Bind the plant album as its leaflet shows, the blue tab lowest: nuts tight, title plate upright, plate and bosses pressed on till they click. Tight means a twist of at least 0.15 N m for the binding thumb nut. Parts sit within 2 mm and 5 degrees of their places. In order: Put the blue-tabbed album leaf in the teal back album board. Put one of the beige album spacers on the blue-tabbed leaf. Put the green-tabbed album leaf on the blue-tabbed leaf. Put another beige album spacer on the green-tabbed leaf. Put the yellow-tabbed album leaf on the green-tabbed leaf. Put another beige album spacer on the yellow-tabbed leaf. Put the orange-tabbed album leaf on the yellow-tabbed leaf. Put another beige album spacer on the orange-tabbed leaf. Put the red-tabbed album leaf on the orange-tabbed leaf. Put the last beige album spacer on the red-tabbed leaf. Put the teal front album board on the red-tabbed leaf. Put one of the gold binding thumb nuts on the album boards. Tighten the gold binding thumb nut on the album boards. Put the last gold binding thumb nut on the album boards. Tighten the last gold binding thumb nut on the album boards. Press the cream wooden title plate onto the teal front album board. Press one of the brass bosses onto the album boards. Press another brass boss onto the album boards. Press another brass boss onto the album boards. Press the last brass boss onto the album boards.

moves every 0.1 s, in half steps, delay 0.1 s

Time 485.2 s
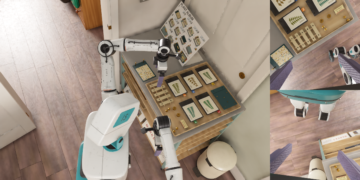C559 R543818361500600500498500600128e552762287 L548794455500600500502500400128e474741462

hold
B500500503
B500500511
B500500522
L498500502 B499500533
B499500543
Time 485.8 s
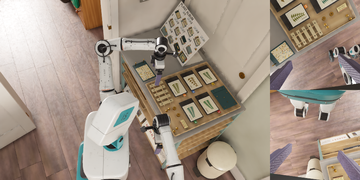C559 R542818366500600500492500600128e555762293 L541794460500600500508500400128e467741462

R498500502 B499500552
L498500500 B499500560
B499500566
B498500571
B498500575
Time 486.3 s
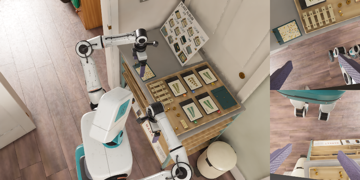C559 R534818382500600500469500595128e565762315 L511794474500600500531500405128e439741458

L498500500 B498500578
B499500578
B499500576
B499500573
B498500569
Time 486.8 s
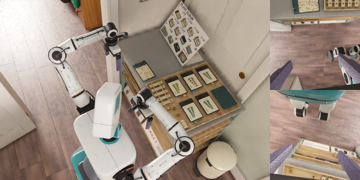C559 R520818400500600500443500582128e569762344 L471794481500600500557500418128e406741445

B498500564
B499500557
L502500500 B499499548
B499499538
B500500528
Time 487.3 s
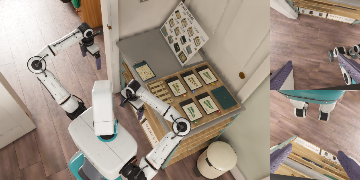C559 R507818409500600500427500569128e566762364 L443795478500600500573500431128e387741430

L502498500 B500500518
R502500500 L502500502 B500500508
L502500500 B503500507
L502500500 B510501516
B517501529
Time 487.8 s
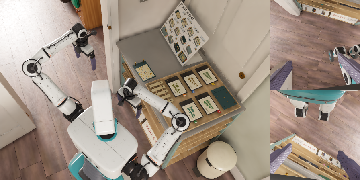C559 R505818412500600500424500565128e567762371 L437794477500600500576500435128e384741427

L499502504 B524501541
L498500500 B529501551
R500500502 B534501560
R498500502 B537502567
B540503572
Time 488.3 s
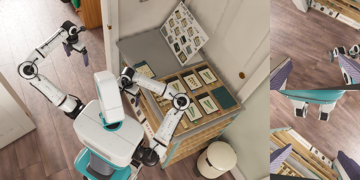C559 R500818432500600500412500548128e569762404 L420794482500600500588500452128e378741422

L498500500 B542503574
B543503575
B542503575
B541503572
B538502566
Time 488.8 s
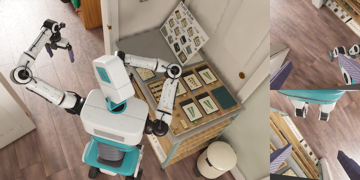C559 R487818458500600500402500521128e560762450 L396794483500600500598500479128e373741413

B534502559
B528502551
B523501542
L500500500 B517500531
R502500500 B510500518
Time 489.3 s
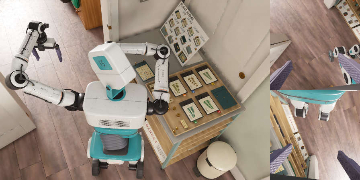C559 R474818472500600500400500503128e548762477 L380794480500600500600500497128e371741407

hold
R502500498 L502500498
hold
hold
hold
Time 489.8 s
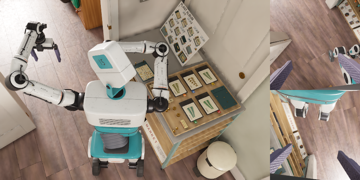C559 R474818472500600500400500502128e548762479 L380794480500600500600500498128e371741407

hold
R504502499500502500474
R521508505500510500500
R542516510500522500500
R569524516500538500500
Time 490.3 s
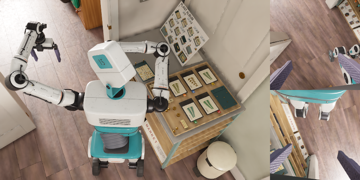C559 R479820473500600500401500510126e553763479 L380795480500600500600500498128e371741407

R592532518500550500500
R602534521500554500500
R603532523500554500500e601516472
R603532523500554498500e598516465
R604528520500554498500e595522459
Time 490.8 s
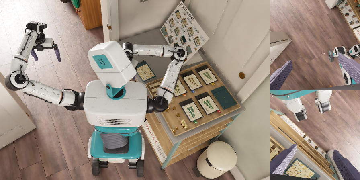C559 R506829479499600501418499557102e581768473 L380795480500600500600500498128e371741407

R604526520498556498500e592522451
R605524522498556498500
R605522524500556498500
R607520522500556498500
R607518522500556498500
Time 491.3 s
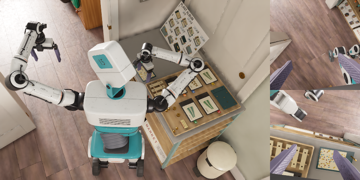C559 R535836485499600500459500591102e604776457 L380795480500600500600500498128e371741407

R607516522500556498500
R607512522502556498500e548520432
R607512524502558498500
R605510524500558500500
R607510524500556500500
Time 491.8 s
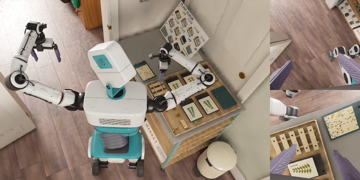C559 R564839492499600500513500599102e617783439 L380795480500600500600500498128e371741407

R607512522500556498500
R607512522500556498500
R607512524502556498500
R607516524502556498500
R605522522500556498500
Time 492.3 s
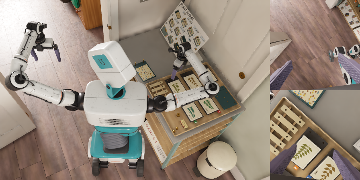C559 R594843498499600500563501578102e622788429 L380794480500600500600500498128e371741407

R603528523500556498500e502502490
R596538522502552498500
R582544520502544498500
R555544514500530498500
R528536510502514498500
